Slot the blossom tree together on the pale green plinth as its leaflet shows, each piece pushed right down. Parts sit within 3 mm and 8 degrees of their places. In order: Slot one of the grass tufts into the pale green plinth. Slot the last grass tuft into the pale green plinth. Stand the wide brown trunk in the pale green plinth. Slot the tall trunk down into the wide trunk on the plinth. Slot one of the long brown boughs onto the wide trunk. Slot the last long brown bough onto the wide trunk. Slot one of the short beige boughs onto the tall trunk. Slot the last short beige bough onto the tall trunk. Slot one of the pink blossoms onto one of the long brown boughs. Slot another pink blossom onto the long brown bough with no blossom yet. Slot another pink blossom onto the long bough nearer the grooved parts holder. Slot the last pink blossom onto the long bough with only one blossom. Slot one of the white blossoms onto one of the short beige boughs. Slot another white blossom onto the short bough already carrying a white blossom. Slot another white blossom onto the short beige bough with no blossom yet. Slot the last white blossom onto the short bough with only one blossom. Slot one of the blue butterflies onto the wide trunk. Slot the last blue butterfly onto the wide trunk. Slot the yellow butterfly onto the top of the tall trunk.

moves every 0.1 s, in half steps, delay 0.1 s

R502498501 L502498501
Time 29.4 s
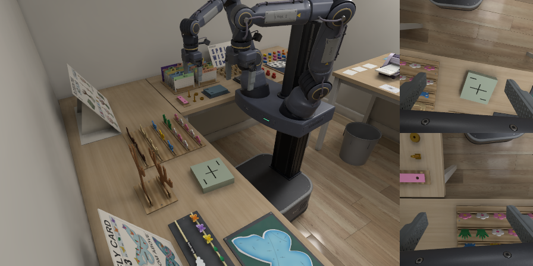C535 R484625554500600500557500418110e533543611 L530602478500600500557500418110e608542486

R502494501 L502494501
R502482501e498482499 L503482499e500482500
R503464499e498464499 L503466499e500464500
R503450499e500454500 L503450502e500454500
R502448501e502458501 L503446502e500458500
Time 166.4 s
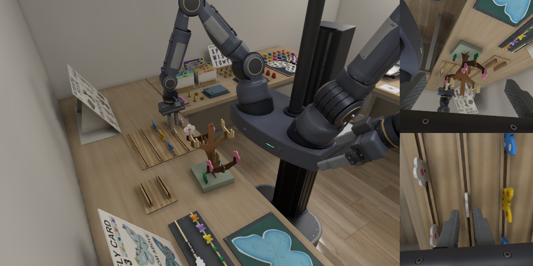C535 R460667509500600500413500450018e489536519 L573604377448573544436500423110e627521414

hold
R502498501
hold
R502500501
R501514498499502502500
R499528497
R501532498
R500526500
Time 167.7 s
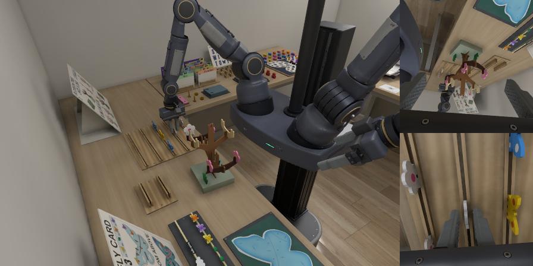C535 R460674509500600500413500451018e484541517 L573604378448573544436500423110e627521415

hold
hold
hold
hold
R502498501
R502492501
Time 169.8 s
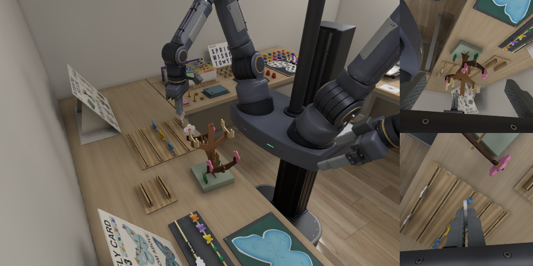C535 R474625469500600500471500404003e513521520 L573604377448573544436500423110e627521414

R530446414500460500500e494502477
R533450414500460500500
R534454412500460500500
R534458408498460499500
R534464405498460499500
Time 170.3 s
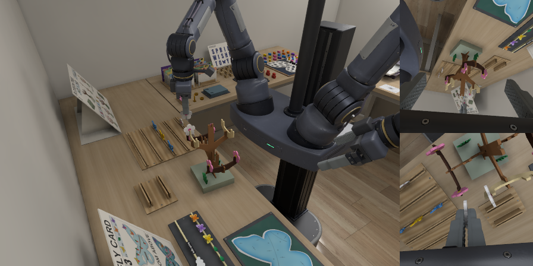C535 R483612445499600500507500400003e511522511 L573604377448573544436500423110e627521415

R537472400500460500500
R534496408500464500500
R530518422500470500500
R518530450498478499500
R509530479497488501500
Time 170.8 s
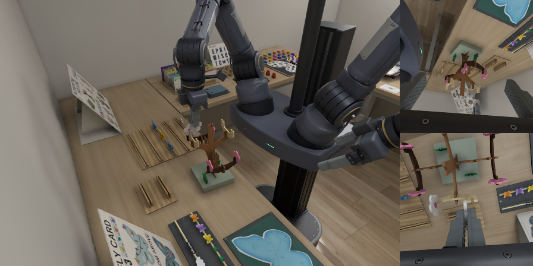C535 R490613423500600501536501407003e508527494 L573604377448573544436500423110e627521415

R501520498
hold
R501500503
hold
R501498503
R499498509493500496500
R497498512486500493500
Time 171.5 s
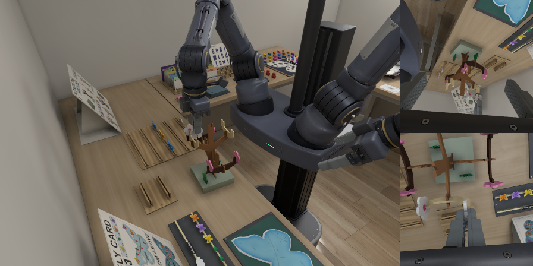C535 R491615422500600500538500408003e507527494 L573604377448573544436500423110e627521415

R498504511
R501512506
R502516501
R500516500
R502518501503500502500
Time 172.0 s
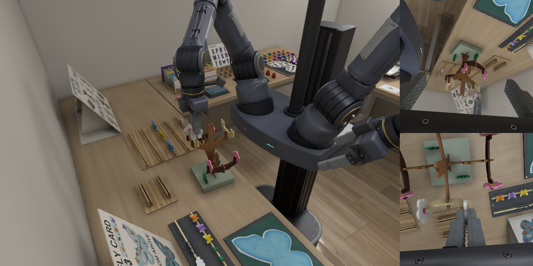C535 R490618423503600494538493408003e506527496 L573604377448573544436500423110e627521415

R503522499508500503500
R504524498508500503500
R503520499507500504500
R502512501
R501504503502500501500
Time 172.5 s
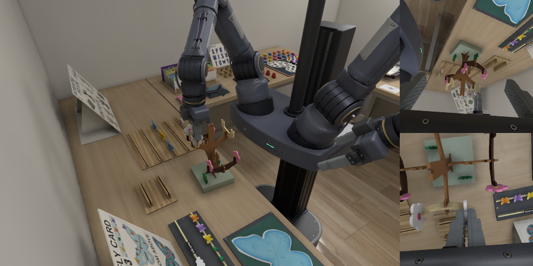C535 R491624423500600500538500408003e506529491 L573604377448573544436500423110e627521415

hold
R501498503
hold
R501498503500500500515
hold
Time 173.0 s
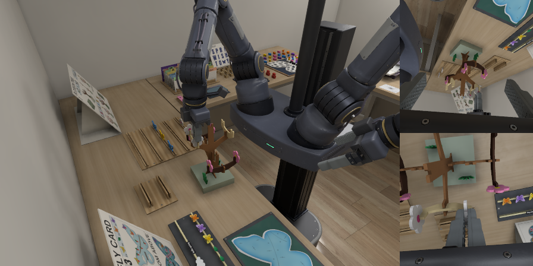C535 R491624423500600500538500407003e506529491 L573604377448573544436500423110e627521415

hold
hold
hold
hold
R501490503
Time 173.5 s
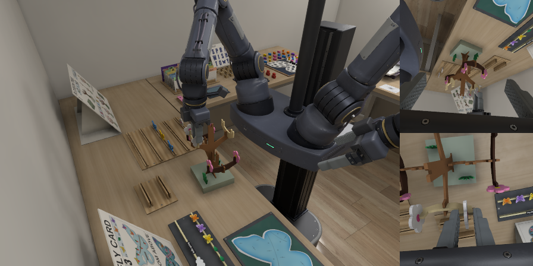C535 R491624423500600500538500407018e506529491 L573604377448573544436500423110e627521415

R501476503
R500458514500504500500
R497446534500512500500
R494454561500524500500
R493480584500532500500
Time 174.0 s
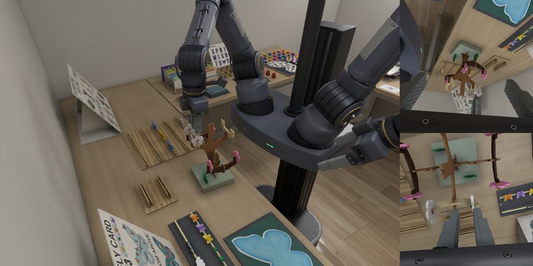C535 R490614429500600500530500405018e509525499 L573604377448573544436500424110e627521415

R491502597500536500500
R491516597500536500500
R492522593500538500500
R493528587500538500500
R492532585500538500500
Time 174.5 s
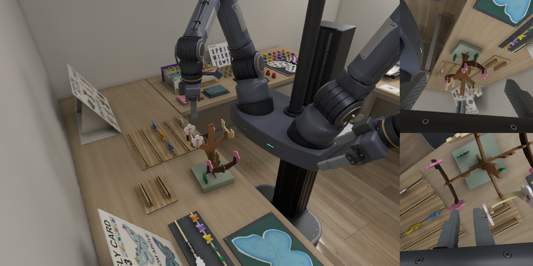C535 R488618453500600499496499400018e514521516 L573604377448573544436500423110e627521414

R492534585500538500500
R492536581500536500500
R493538579500536500500
R494544578503538499500
R494546575502538501500
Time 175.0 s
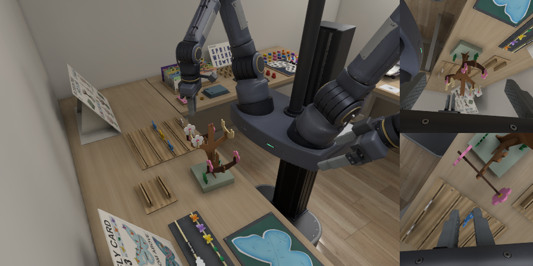C535 R485629474500600500463500407018e517520525 L573604377448573544436500423110e627521414

R493548572500538500500
R493550572500538500500
R494556570500536500500
R495560566500536500500
R494566563500536500500
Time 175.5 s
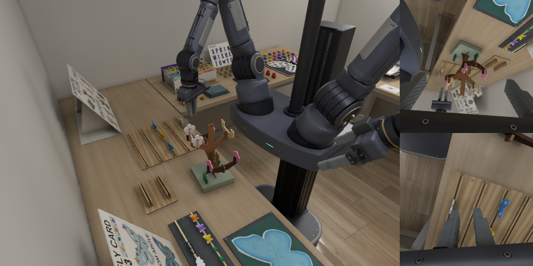C535 R484643492500600500434500425018e514521526 L573604377448573544436500423110e627521414

R495572559502538501500
R497578553502536501500
R498580539500534500500
R500570526500526500500
R498552513502514501500
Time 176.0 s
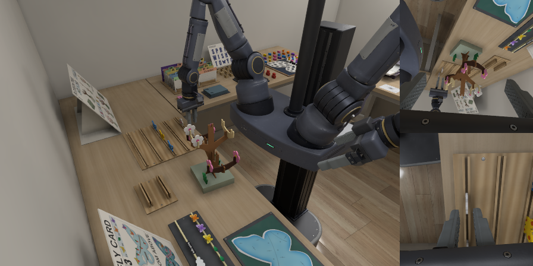C535 R482663504501600500414501449018e498529516 L573604377448573544436500423110e627521415

R499528504499506502500
R502510501499502502500
hold
R502500501
hold
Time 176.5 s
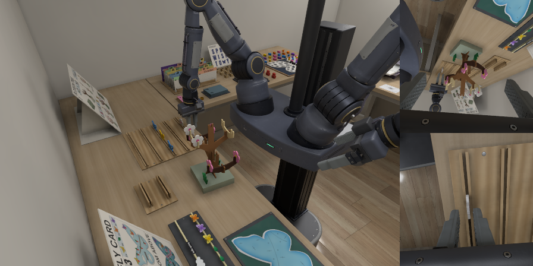C535 R482667504500600500413500451018e495532513 L573604377448573544436500423110e627521415

R499508502
R497522501
R497532501
R497532501
R500522500
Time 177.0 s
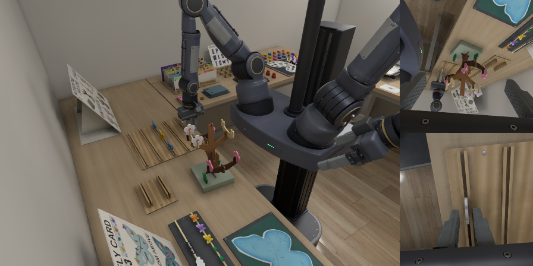C535 R482673504500600500413500451018e489537509 L573604377448573544436500423110e627521415

R502510501
hold
hold
R502498501500500500481
hold
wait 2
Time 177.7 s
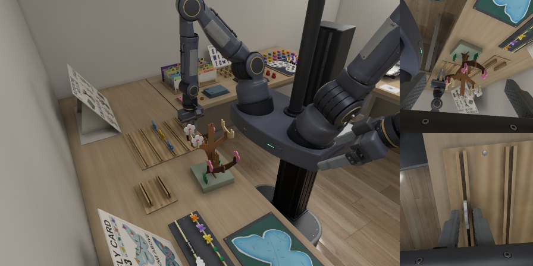C535 R482674504500600500413500451010e488538508 L573604377448573544436500423110e627521415

hold
hold
R501496503
R501490503
R503476499
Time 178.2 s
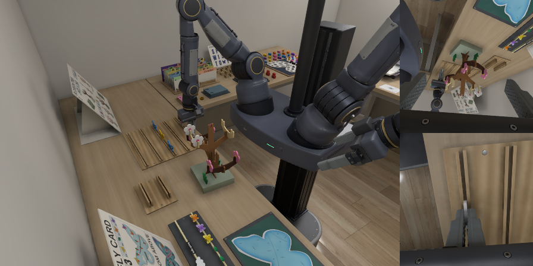C535 R481673504500600500413500451003e488537509 L573604377448573544436500423110e627521414

R505460496500496500500
R509444487500488500500e550458533
R516436475500474500500e561454535
R523432465500464500500
R526436460500462500500
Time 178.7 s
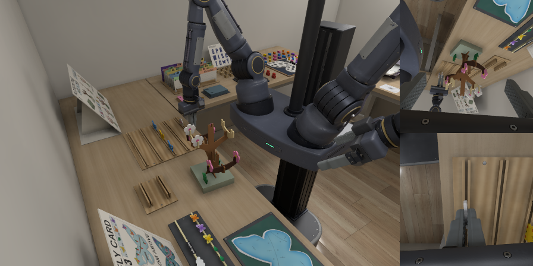C535 R485659499500600500422500437003e502526516 L573604377448573544436500423110e627521414

R526442460500462500500
R526446460500462500500
R527446458498460499500
R527448458499462497500
R527448458501462498500
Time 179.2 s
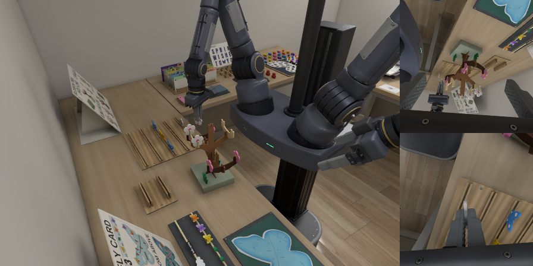C535 R491645488500600500449500414003e515521524 L573604377448573544436500423110e627521414

R527450458500462500500
R529452457500462500500
R527452455498460499500
R527454455498460499500
R529454457498462499500
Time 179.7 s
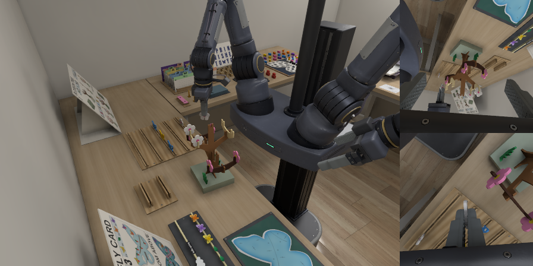C535 R498632476500600500482500402003e520519529 L573604377448573544436500423110e627521414

R530454455500462500500
R531454453500462500500
R532456452500462500500
R532454447500462500500
R533458445500462500500
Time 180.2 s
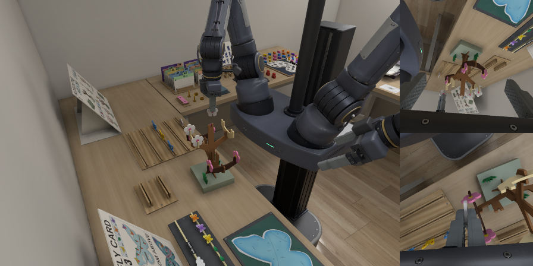C535 R506620463499600500517500402003e521519527 L573604377448573544436500423110e627521414

R536464445501464498500
R532476452498470499500
R523498465498482499500
R513508480498490499500
hold
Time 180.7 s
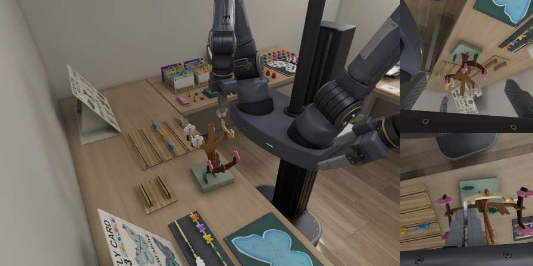C535 R513616452500600500539500408003e520519520 L573604377448573544436500423110e627521414

hold
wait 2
R501500503
R499500504
hold
hold
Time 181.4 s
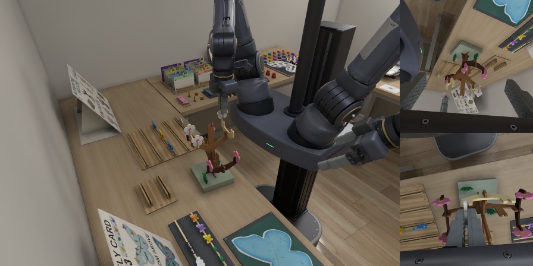C535 R513616452500600500539500408003e520519520 L573604377448573544436500423110e627521414

hold
R503506502502504501500
R503512502
R503516502
R502518501
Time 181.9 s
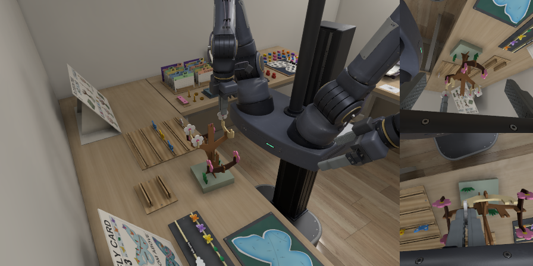C535 R514618452500600501537501407003e519519518 L573604377448573544436500423110e627521414

R501518503
R499520502
R501520503
R501518503
R501510503
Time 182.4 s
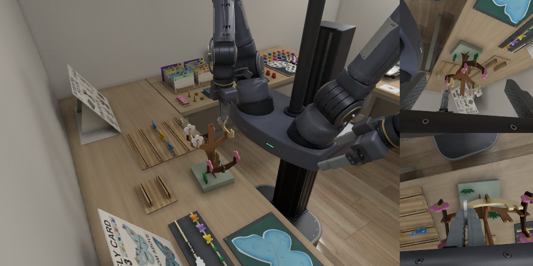C535 R514623452500600501538501407003e518519515 L573604377448573544436500423110e627521414

hold
R501500503500498500500
hold
hold
R502498501500500500515
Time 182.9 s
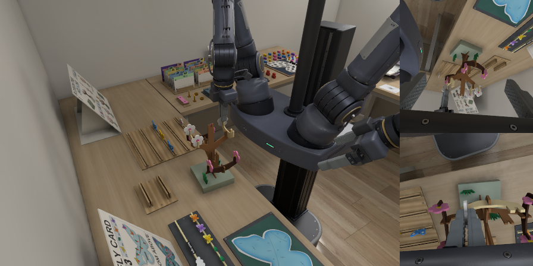C535 R514624452500600501538501408003e518519515 L573604377448573544436500423110e627521414

hold
hold
R499500502
R499498502
R501484503
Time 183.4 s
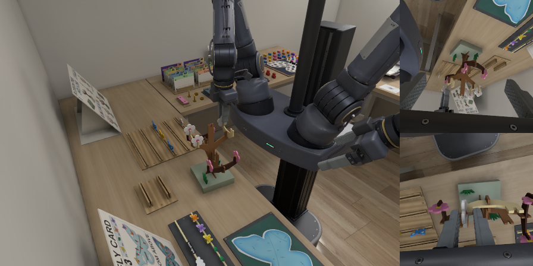C535 R513624452500600501538501408018e518520515 L573604377448573544436500423110e627521414

R498468506499502502500
R487464527499510502500
R473472552500518500500
R460492572500528500500
R455514580500534500500
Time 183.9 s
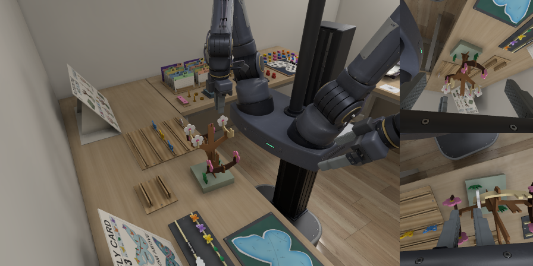C535 R508618461499600500527500404018e521519526 L573604377448573544436500424110e627521414

R453526582500536500500
R456530579500536500500
R457532577500538500500
R459534574500538500500
R461534570502536501500
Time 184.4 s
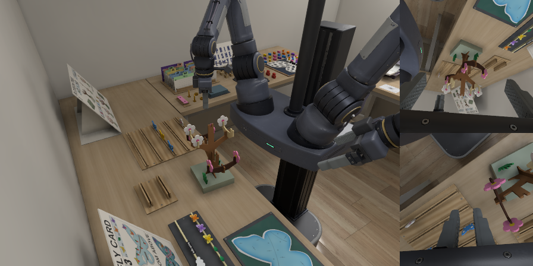C535 R496626481500600500493500400018e525520536 L573604377448573544436500423110e627521414

R461536570502536501500
R461536570499538502500
R461538570499538502500
R461540570502538501500
R461542567502538501500
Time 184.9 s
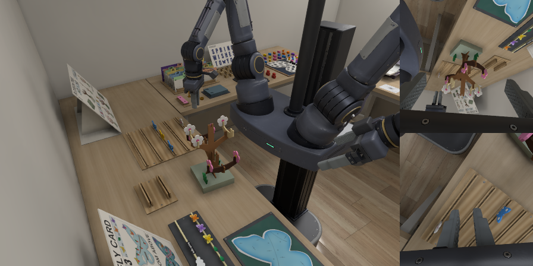C535 R486636499500600500460500408018e524520536 L573604378448573544436500423110e627521414

R462542566500538500500
R461546567500538500500
R461548567502536501500
R463550567501536503500
R464554565499538502500
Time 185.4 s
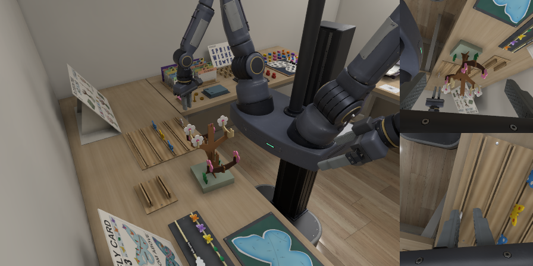C535 R476649516500600500431500427018e513523531 L573604377448573544436500423110e627521414

R464560565500538500500
R468562556502534501500
R474562547502530501500
R483550530499520502500
R493536514499510502500
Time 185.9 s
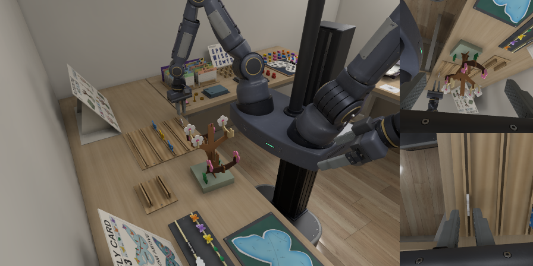C535 R468664529500600500414500450018e495533530 L573604378448573544436500423110e627521414

R498518506
R502506501
hold
hold
hold
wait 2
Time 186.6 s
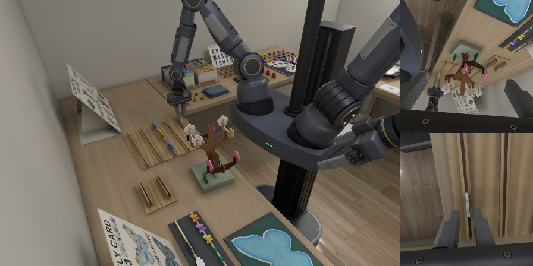C535 R468667530500600500413500451018e493534530 L573604378448573544436500423110e627521414

R501498498
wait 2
R502498501
hold
R503508499
R501524498
R499532497501502498500
